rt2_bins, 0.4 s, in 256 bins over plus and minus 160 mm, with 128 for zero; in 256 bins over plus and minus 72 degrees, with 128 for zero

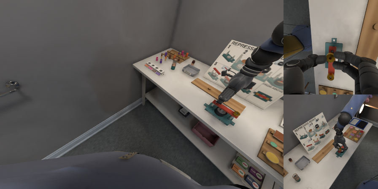R 559 -339 99, -14 6 -99, 78 -61 -15, 17, tips 0 -22 159, 15 17 160, -15 16 160. Base. Camera 128 14 545, 61 17 -77, 27 -96 -1

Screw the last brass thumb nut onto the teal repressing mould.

0 132 133 125 128 128 128 252 128 128 128 128 128 128 128 128 128 128 128 128
